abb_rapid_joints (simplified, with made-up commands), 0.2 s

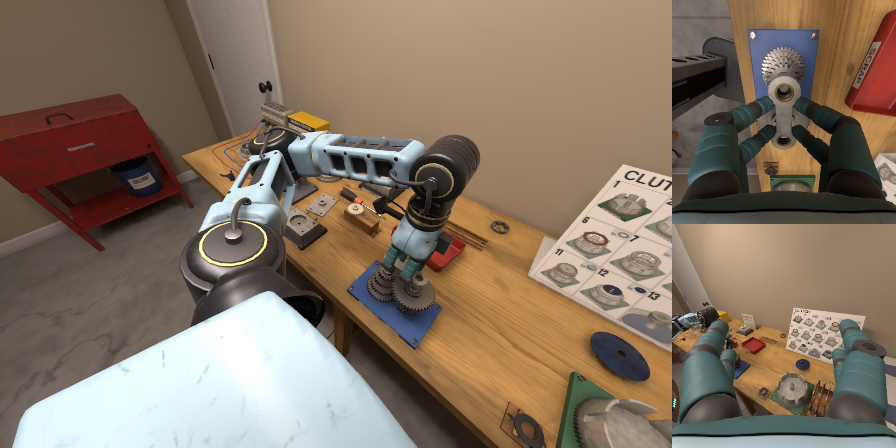R joints 17 58 58 120 -59 86 -92, 335 -339 1349, 67 74 -7, 73 -68 -9, 112, tips 19 -66 131, 19 66 131, -19 66 131, -19 -66 131. L joints 79 66 -66 136 -83 103 84, 336 209 1021, 0 0 -100, 97 26 0, 18, tips 18 17 131, 19 -17 131, -19 -17 131, -19 17 131. Torso joints 694. Base. Head 59 46. Camera 94 69 1395, 36 60 -72, 86 -51 0
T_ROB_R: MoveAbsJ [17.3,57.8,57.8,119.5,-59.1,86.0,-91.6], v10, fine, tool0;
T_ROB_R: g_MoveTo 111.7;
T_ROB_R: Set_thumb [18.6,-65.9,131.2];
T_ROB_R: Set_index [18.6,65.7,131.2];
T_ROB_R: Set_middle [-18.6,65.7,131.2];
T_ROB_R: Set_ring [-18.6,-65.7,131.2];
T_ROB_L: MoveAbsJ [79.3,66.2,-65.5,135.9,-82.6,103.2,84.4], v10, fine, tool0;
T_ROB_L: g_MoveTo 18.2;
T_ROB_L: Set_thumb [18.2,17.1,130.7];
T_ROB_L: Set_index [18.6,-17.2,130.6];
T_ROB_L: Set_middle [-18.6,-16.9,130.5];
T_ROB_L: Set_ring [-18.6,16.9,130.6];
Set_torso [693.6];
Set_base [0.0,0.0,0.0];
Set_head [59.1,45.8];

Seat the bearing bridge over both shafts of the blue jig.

T_ROB_L: MoveAbsJ [78.8,66.4,-65.9,136.3,-83.3,102.6,84.5], v30, fine, tool0;
T_ROB_L: g_MoveTo 2.8;
T_ROB_L: Set_thumb [18.3,6.4,127.3];
T_ROB_L: Set_index [17.6,-0.2,123.6];
T_ROB_L: Set_middle [-19.6,-0.5,124.3];
T_ROB_L: Set_ring [-19.6,0.7,124.4];
Set_base [0.1,0.0,0.0];
